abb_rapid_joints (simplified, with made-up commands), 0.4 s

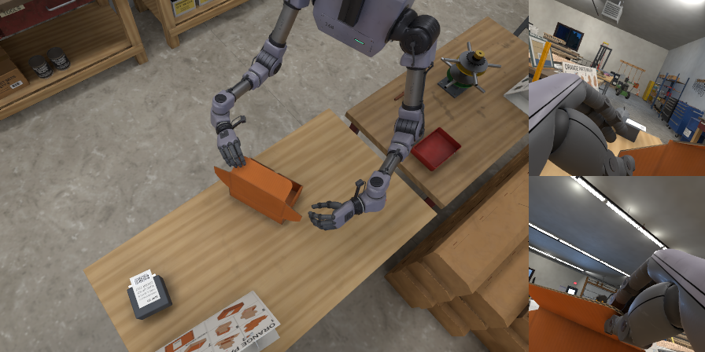R joints 18 5 84 97 -54 -67, 604 -62 1068, 38 81 -45, 45 27 85, 0, tips 15 43 124, 21 55 125, 5 54 126, -11 51 121, -29 49 110. L joints 8 24 89 95 -37 -9, 592 248 1038, 34 -87 -36, -92 -22 -33, 24, tips 15 -27 124, 22 -66 126, 5 -66 126, -13 -66 122, -32 -67 110. Torso joints 589. Base. Camera 1067 305 2190, -38 -22 -90, -58 81 5
T_ROB_R: MoveAbsJ [17.6,4.7,83.8,96.9,-54.0,-66.5], v10, fine, tool0;
T_ROB_R: g_MoveTo 0.0;
T_ROB_R: Set_thumb [14.8,42.5,124.0];
T_ROB_R: Set_index [21.1,55.1,125.1];
T_ROB_R: Set_middle [5.0,53.6,125.8];
T_ROB_R: Set_ring [-11.1,51.2,120.8];
T_ROB_R: Set_little [-28.5,49.3,109.7];
T_ROB_L: MoveAbsJ [8.3,24.5,89.2,95.2,-36.7,-9.2], v10, fine, tool0;
T_ROB_L: g_MoveTo 23.9;
T_ROB_L: Set_thumb [14.9,-27.3,123.9];
T_ROB_L: Set_index [22.2,-66.2,125.7];
T_ROB_L: Set_middle [5.0,-66.2,125.5];
T_ROB_L: Set_ring [-12.5,-66.5,121.9];
T_ROB_L: Set_little [-32.3,-67.3,109.6];
Set_torso [589.3];
Set_base [0.0,0.0,0.0];

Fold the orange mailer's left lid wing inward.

T_ROB_R: MoveAbsJ [17.6,4.8,83.6,96.6,-54.1,-66.2], v10, fine, tool0;
T_ROB_R: Set_thumb [20.3,80.8,100.4];
T_ROB_R: Set_index [19.2,30.8,112.4];
T_ROB_R: Set_middle [5.0,38.4,118.0];
T_ROB_R: Set_ring [-11.2,46.4,118.9];
T_ROB_R: Set_little [-28.7,49.9,109.7];
T_ROB_L: MoveAbsJ [11.2,23.9,85.5,85.7,-40.4,12.2], v100, fine, tool0;
T_ROB_L: Set_thumb [15.0,-28.0,123.9];
T_ROB_L: Set_index [21.8,-66.6,125.9];
T_ROB_L: Set_middle [5.0,-66.1,125.6];
T_ROB_L: Set_ring [-12.8,-66.7,122.1];
T_ROB_L: Set_little [-32.3,-67.0,109.5];
